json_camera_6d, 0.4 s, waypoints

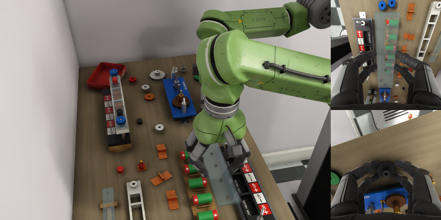R 136 -26 1028, 4 75 66, -9 66 -75, 38, tips 19 -26 147, 18 27 147, -18 26 147, -18 -25 146. L 103 109 680, 4 75 66, -98 14 -10, 38, tips 18 27 146, 18 -27 146, -18 -27 146, -18 27 146. Base. Camera 683, -3 -75 -66
{"right": {"position": [0.136, -0.026, 1.028], "rotation": [0.996, 0.030, -0.089, -0.087, 0.658, -0.748], "gripper": 0.038, "thumb": [0.019, -0.026, 0.147], "index": [0.018, 0.027, 0.147], "middle": [-0.018, 0.026, 0.147], "ring": [-0.018, -0.025, 0.146]}, "left": {"position": [0.103, 0.109, 0.680], "rotation": [0.171, 0.649, -0.742, -0.985, 0.140, -0.104], "gripper": 0.038, "thumb": [0.018, 0.027, 0.146], "index": [0.018, -0.027, 0.146], "middle": [-0.018, -0.027, 0.146], "ring": [-0.018, 0.027, 0.146]}, "base": [0.000, 0.000, 0.000]}

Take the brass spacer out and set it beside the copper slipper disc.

{"right": {"position": [0.135, -0.039, 1.016], "rotation": [0.996, 0.030, -0.089, -0.087, 0.658, -0.748], "gripper": 0.038, "thumb": [0.018, -0.027, 0.147], "index": [0.018, 0.027, 0.147], "middle": [-0.018, 0.028, 0.147], "ring": [-0.018, -0.027, 0.146]}, "left": {"position": [0.104, 0.109, 0.680], "rotation": [0.179, 0.645, -0.743, -0.983, 0.145, -0.111], "gripper": 0.024, "thumb": [0.018, 0.013, 0.142], "index": [0.018, -0.007, 0.140], "middle": [-0.018, -0.007, 0.140], "ring": [-0.018, 0.007, 0.140]}, "base": [-0.001, 0.000, 0.000]}
